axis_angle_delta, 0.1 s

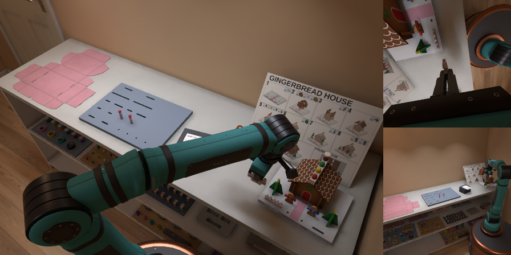R 353 -307 152, 6 14 -99, -92 39 0, 5. Camera -227 -277 959, 66 21 -72, 25 -97 -5

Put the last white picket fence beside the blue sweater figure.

position: -2.7 -8.3 -0.6; rotation: -0.54 0.56 -0.63 0.9; gripper: 0.0
